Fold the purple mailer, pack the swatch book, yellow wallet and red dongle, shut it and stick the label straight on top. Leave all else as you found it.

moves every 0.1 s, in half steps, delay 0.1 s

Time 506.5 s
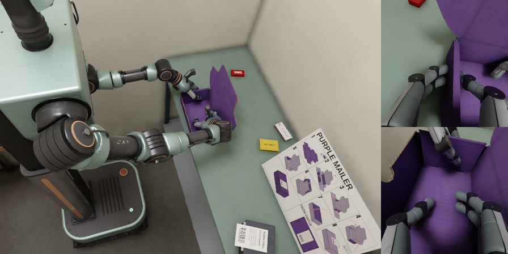C560 R539779422477569569589486544038t500473645i512528646m488527646e488709348 L532776454567573509530485406014t500530644i512500647m488496643e417727426

R499518502 L497526498508500503500
Rt500498501 L497526498506500505500
hold
Rt500497501 Lt500488498i500510495
hold
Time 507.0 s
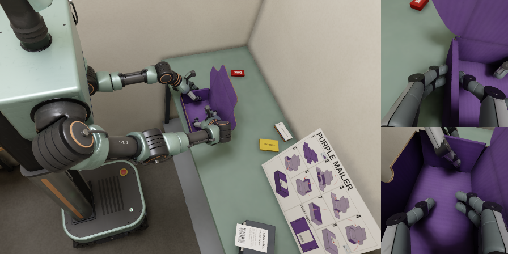C560 R539779422477569569589486543037t500473645i512528646m488528646e488708348 L532776454568572513530489405015t500530645i512500647m488496643e418727424

Rt500496502m500501501
Lt500490498m500501500
Rt500496502 Li500509496
L497526500498502506500t500491498m500500501
Rt500496501 Lt500492498i500508496
Rt500495501 L496524502501502506500t500492499
L494524501i500508497m500501499
L494524501501502506500i500507497
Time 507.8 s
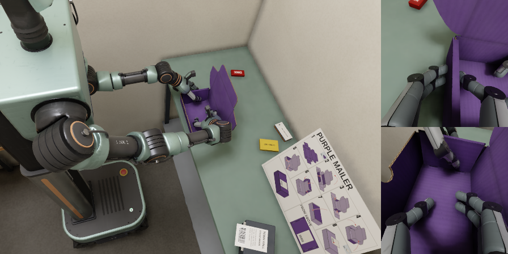C560 R539779422478569569589486543038t500472645i512528646m488527647e488708348 L532777454568573512529489405016t500531645i512499646m488496645e418727425

Lm500499500
Rt500496502 L496518502
Rm500503500
hold
R497520500t500495502
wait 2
Rm500503500 L496512502t500488497i500509496m500502499
L494508501t500479494i500515493m500508496
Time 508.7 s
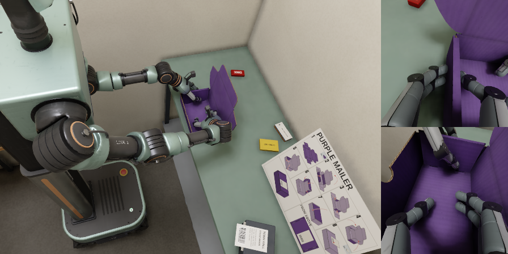C560 R539779422477569569589486543038t500472645i512528646m488527647e488708348 L532778454567573512528489405017t500531645i512499646m488495644e418727425

Rt500494502 L496504499t500472490i500520489m500513493
L496500499499502502500i500521488
L494498501493502499500t500475490i500521487m500513493
L496496499488502498500t500481493i500521487m500514493
L496496499487500497500
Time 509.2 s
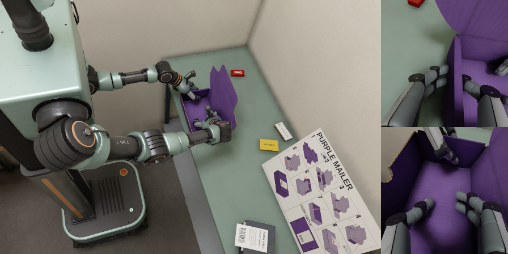C560 R539779423477569569589486543038t500472645i512528646m488527646e487709348 L532778454567574510528488405004t500521643i512501646m488499643e417727425

L496496499485500496500
Rm500504500 L496496499485500496500m500515492
L497494500484502495500
L497494500484502495500t500480491
Rm500505500 L497494500484500495500
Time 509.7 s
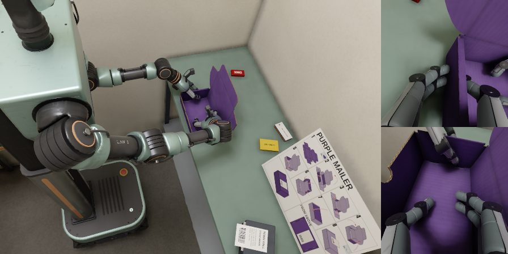C560 R539779423477569569589486543039t500472645i512528646m488527646e487709348 L532778454568573503528478407004t500521644i512502646m488499643e416728430

L498492499484500495500
L498492499484500495500
Lt500479491i500518489
hold
hold
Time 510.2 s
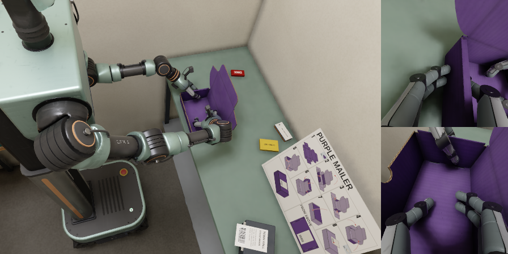C560 R539779423477569569589486543039t500472645i512528646m488527646e487709348 L532778455571571495527467410005t500522644i512503645m488498644e415728434

L498492499503508492500t500482492i500515491m500512494
Rm500506500 L500490500509518489500t500484494i500513493m500510496
Rm500506501 L500490500511522486500t500486494i500512493m500510495
L502490501514524486500t500488495i500512493m500508496
Rt500494502 L502490501514524486500i500512493m500506497
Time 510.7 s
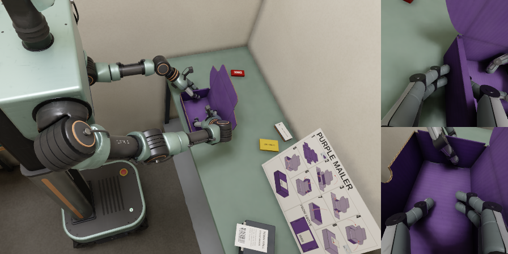C560 R539779423477569569589486544039t500472645i512528646m488527646e487709348 L532778455573567492516472405005t500523645i512502646m488499643e414728436

L502490501514522486500t500489496m500505498
L502492501516524487500t500490496
L502494504516524487500i500515492m500504499
Rm500506500 L501498506514526486500t500491497i500515492m500503499
L499502504512526484500i500514493
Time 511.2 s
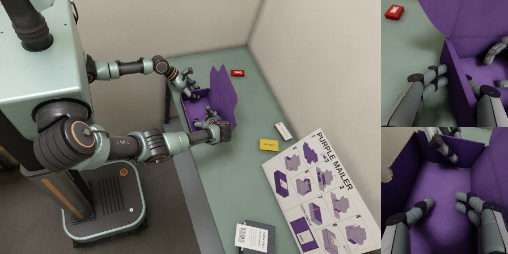C560 R539779423477569569589486543039t500472645i512528646m488528647e488708348 L533776455577562488496486401007t500523644i512498648m488500643e413727438

L498508506508520486500t500491498m500502499
L496516505503516490500t500492498
Rm500504500 L495522503t500491498m500503499
L493528505
Rt500492502m500503500 L493534505
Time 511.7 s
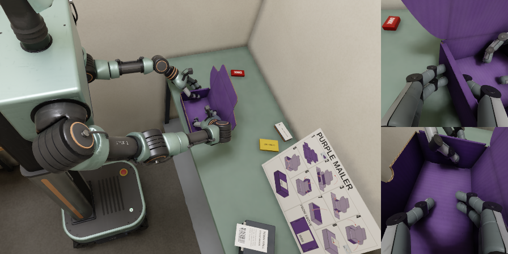C560 R539779423478568569589486543039t500473645i512528646m488530647e488708348 L534776455579560486488493401008t500522644i512495648m488500643e414727440

Rm500502500 L493540505501512493500
L492544507
L492550507
Rt500491502m500502500
Rm500501500
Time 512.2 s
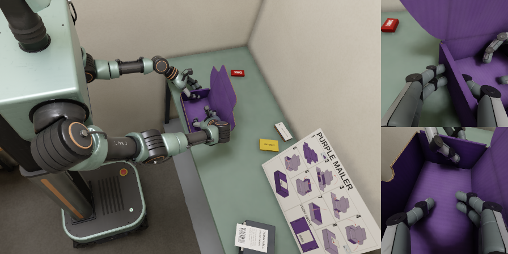C560 R538779422478568570590485542038t500473645i512528646m488529647e487709348 L534776454579559485486494401008t500522644i512494648m488499644e414727440

L491540508501508496500
L491528508504508498500
L491516508505508497500
L492506507505508494500
L495504503503510492500
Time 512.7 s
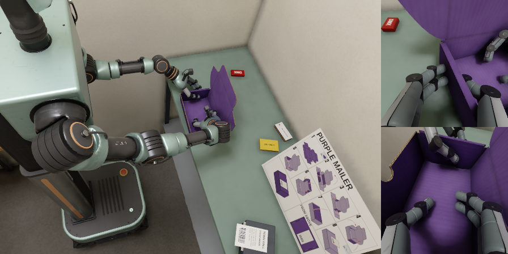C560 R539778423479568570590485542039t500471645i512528646m488527647e487709348 L534776455578562487487496401007t500523644i512496648m488500643e414727439

hold
Rm500505500
Rt500493501
Lt500493497i500512494m500501499
Rm500506500 Lt500498499i500504498m500500499
Lt500501500i500499500m500499500
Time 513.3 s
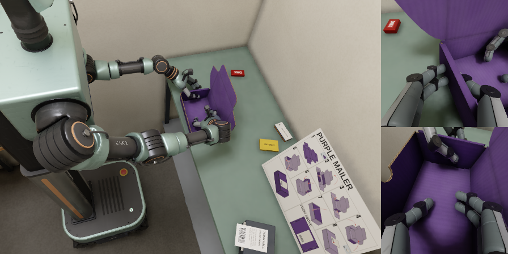C560 R539779423479568570590485542039t500471645i512528646m488526647e486709348 L534775455578561488487498401008t500523644i512495648m488501643e414727439

Lt500502500i500498500m500498500
Rm500506500 Lt500503500i500497499m500497500
Rt500494502 Lt500504500i500497499m500495500
Lt500513501i500481498m500478503
Lt500515501i500479499m500476503
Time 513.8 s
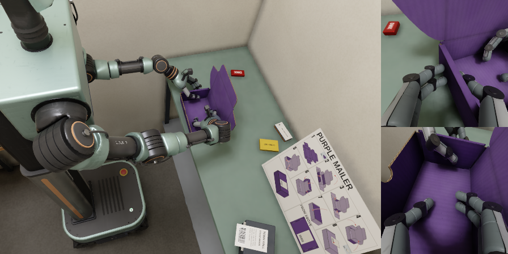C560 R539779423479569570589485542039t500471645i512528646m488527647e486709348 L534775455579560487485498401016t500528644i512492648m488498643e413727439

Lt500514500i500483499
Rt500494503 Lt500510500m500489501
hold
Lt500502500
Lt500499500
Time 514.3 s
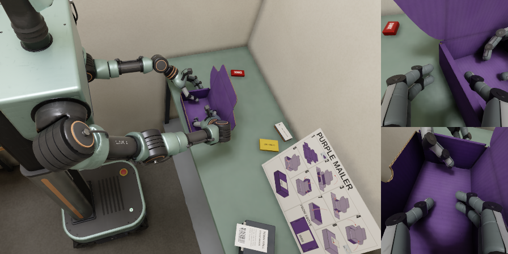C560 R539779423478569569589485543039t500472645i512528646m488528647e487709348 L533775455579560486484498401056t500546645i512472647m488473646e413727440

Lt500497500
Rt500493502m500505499 Lt500496501i500501500
Lt500496501
Lt500496500
Rm500506500
Lt500497500
Lt500497500
Rt500492502
Rm500507501
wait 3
Rm500505500
hold
hold
Rm500504500
hold
hold
Lt500500501
hold
Rt500492501m500504499
Lt500499500
Rm500504499
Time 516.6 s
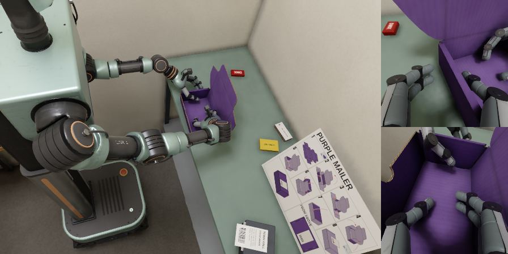C560 R539779423478569569589485543039t500472645i512528646m488528647e487709348 L533775455579560486484498401050t500540646i512472647m488473646e413727440

Rm500504500
Rt500492502
hold
Lt500499499
hold
Rt500492503m500505501
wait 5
Lt500500501
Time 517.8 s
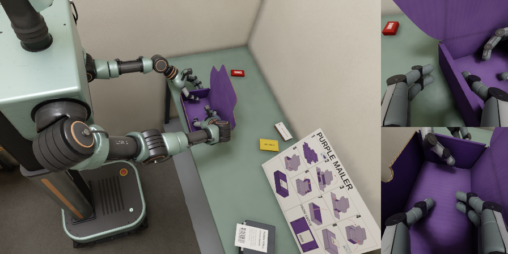C560 R539779423478569569589485543039t500472645i512528646m488528647e487709348 L533775455579560486484498401050t500540646i512472647m488473646e413727440

Rm500504499
Rm500503499
L497506500
L497502495
Rm500505500 L499494489
L498478486
L497460488t500499500
Rm500506500 L493444492t500497500
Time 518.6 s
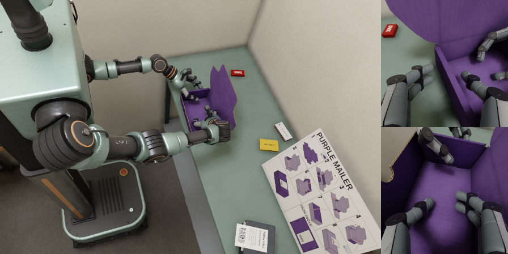C560 R539779423478569569589485543038t500472645i512528646m488527646e487709348 L532772453579560485483498401050t500539646i512472647m488473646e412728438

L491434498500502500500t500495499
L493440502504508501500t500494499
L496456502509516502500t500494500
L502476501513524503500t500494500
Rm500506501 L504492501516530502500
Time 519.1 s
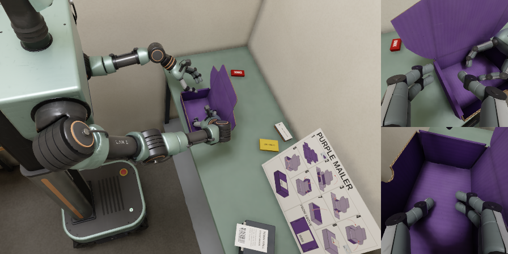C560 R539779423478569569589486543038t500472645i512528646m488527646e487709348 L530757452577561482475503403042t500532645i512472647m488473646e409727440

L504500501519532502500
L504500501520532503500
L506498499519532505500
Rm500505500 L506498499519534505500
L504498501520534503500
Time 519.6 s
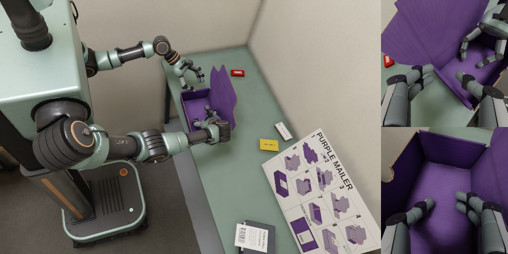C560 R539779423478569569589485543039t500472645i512528646m488529647e487709348 L530756451568567471448518417039t500529645i512472647m488473646e414726446

L504498501519532502500
L506500499520532503500
Rm500504499 L506498499519534505500
L506498499519532505500
L504498501520532503500
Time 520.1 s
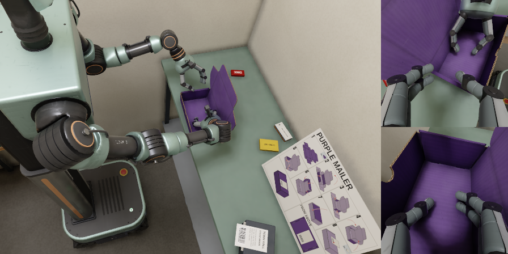C560 R539779423478569569589486543039t500472645i512528646m488528647e487709348 L530755451556575465425529441039t500529645i512472647m488473646e422725449

Rm500505500 L504500498519532502500
L504498498519532505500
L504498498519532505500
L506498499520532503500
Rm500506500 L506498499520532503500
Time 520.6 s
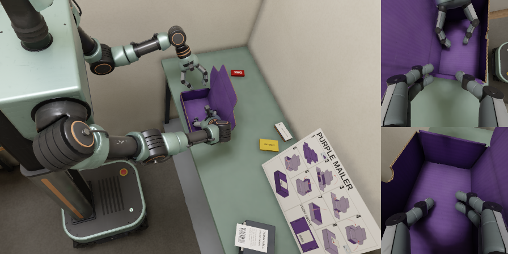C560 R539779423478569569589486543038t500472645i512528646m488527646e487709348 L530755451543583464411535472039t500529645i512472647m488473646e431723449

L503498500517530504500
L503500500510520503500
hold
hold
L502502501500500500500
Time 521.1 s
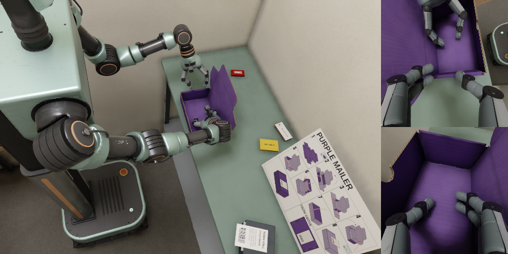C560 R539779423478569569589486543038t500472645i512528646m488527646e487709348 L531755450536587466407536493039t500529645i512472647m488473646e436722447

Rm500506501
R501516496
R501500493
R501480486m500505500
R502458476
R501438467t500501499m500501499
R501432457t500505498m500497499
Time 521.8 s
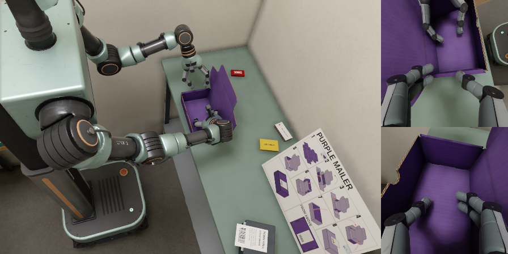C560 R540775421478569569589486543048t500465647i512528646m488533647e483713347 L532755451536587466407535493039t500529645i512472647m488473646e436722447

R505432453501500498500t500506498m500496499
R509440451502504494500t500504499m500496500
R511454450504506488500
R513470454508510481500
R515478456509514476500 L498498499
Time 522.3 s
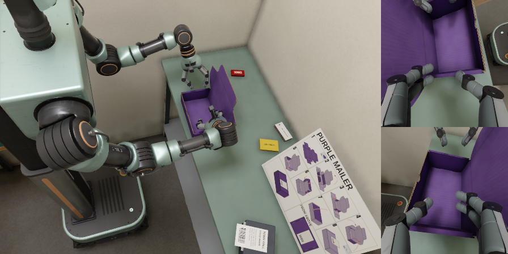C560 R542759408484569570589480540040t500471645i512528646m488529646e476718340 L531755451536587466407535493039t500529645i512472647m488473646e436722447

R513484454510516472500
R512486459508514473500
R507492475505508481500
hold
R500500500
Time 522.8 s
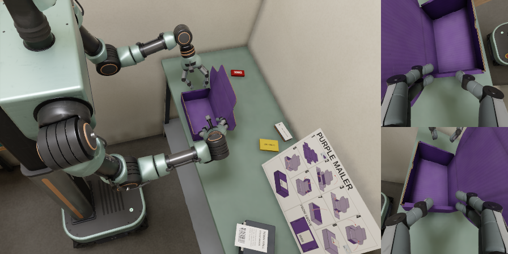C560 R546755398507565575586458528040t500471645i512528646m488528646e466724330 L531755450536587466407536493039t500529645i512472647m488473646e436722447

hold
hold
hold
R497508498500502500500 L501508498
R498518499500504500500 L503516500500502500500
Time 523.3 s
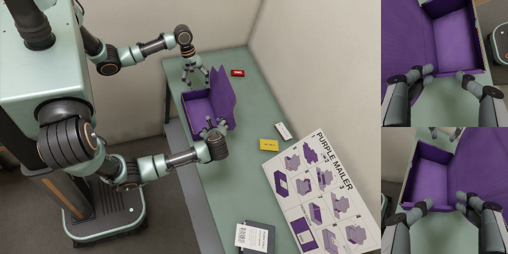C560 R546755398508565575586458528040t500471645i512528646m488528646e466724330 L531755451536587466407535493039t500529645i512472647m488473646e436722447

R498522499 L504520501500504500500
R498520499500502500500 L504522501
R498522499500502500500 L503522500500502500500
R498522499 L500520500
R498524499 L497524500
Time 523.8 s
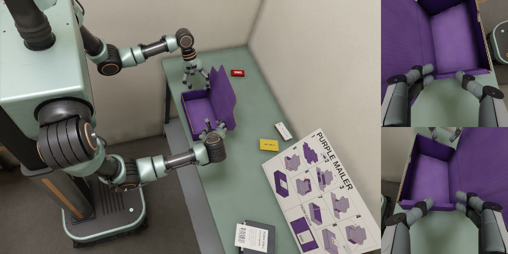C560 R546760398509565575587458526039t500472645i512528646m488528646e465724330 L533760451535587465407535495039t500529645i512472647m488473646e437722447

R500532500 L500532500t500502501
R506540499t500495502 L504538501t500505502
R508544499t500492503 L508544503t500508504
R508542499t500489504 L510544503t500511505
Rt500485505 Lt500514506
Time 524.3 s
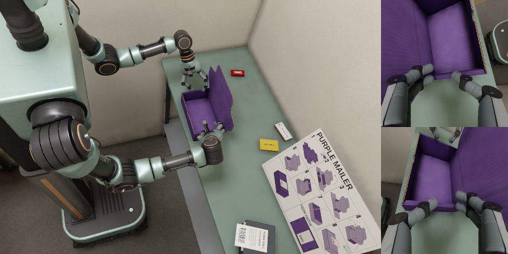C560 R545762398509564576587457525030t500480642i512528646m488528646e466724330 L531762450535587465407536495031t500520641i512472647m488473646e437721447

Rt500482506 Lt500517507
Rt500480506 Lt500519507
Rt500478506 Lt500521507
Rt500476506 Lt500522507
R513534500t500471505i500503500m500503500 L512538504t500523507
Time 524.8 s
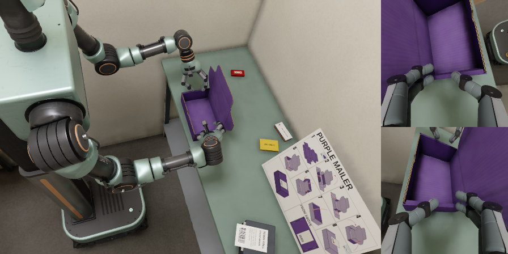C560 R544762398509564577587458525030t500481642i512528646m488528646e466724330 L531762450535587465407535495031t500521642i512472647m488473646e438721447

R516510502t500460503i500511500m500511500 L515512504501500498500t500524506
R514484501497500498500t500448498i500519500m500519500 L512486504t500525505
R492468494497500498500t500441492i500525500m500525500 L489468501501500496500t500522503
R461460479t500444486i500526500m500523500 L453456498501500496500t500515501
R440452463497498498500t500456484i500520500m500524499 L419448492504504495500t500496499
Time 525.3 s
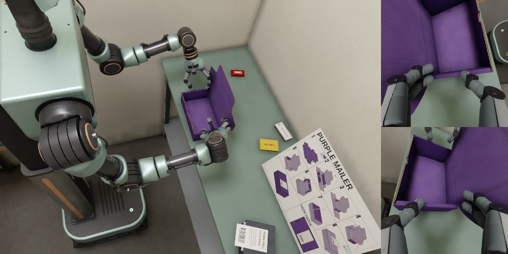C560 R548758398510565576587458525082t500445646i512545647m488544647e466725330 L533758452534587466406535495053t500543648i512472647m488473646e437722447

R443446449498494496500t500496499m500515499 L401460490508512496500t500485498
R481462428488484496500t500520509m500506499 L393504481520530498500t500484497
R521482409479476494500t500526512 L390546474528546500500t500489498
R549490396475472490500m500499500 L390556468531552499500
R558494392474474487500t500508503 L384548469530554501500
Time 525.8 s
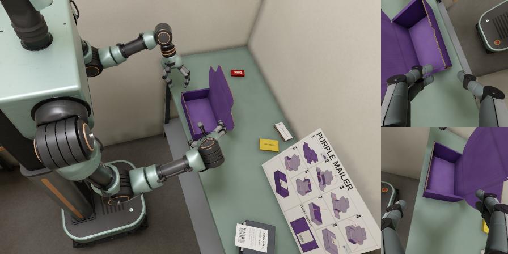C560 R540748382505571570583458537121t500426643i512564647m488565646e464726318 L507755448531591471409537519041t500531646i512472647m488473646e416726445

R559500394474478482500 L373534470529554502500
R557510400474480474500 L369524475529554502500
R559514401474480469500t500501500 L371514479526554506500
R563514402474482469500 L376506483524554509500
R563512399472482470500 L378496487523552510500
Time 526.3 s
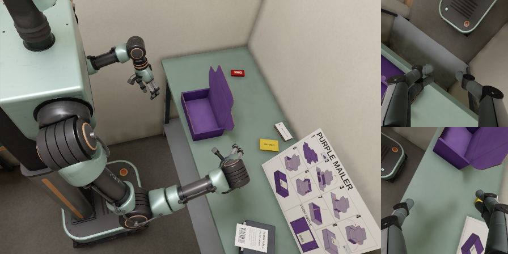C560 R557749354507585552563456564113t500434646i512564647m488565646e479719301 L474764441518597484431524568040t500529646i512472647m488473646e388725430

R562506396471480472500 L385488490520548511500
R555500393470480474500 L428490494512530507500
R553494389469480475500
R554490384467478477500 L497500500
R549486393471480479500
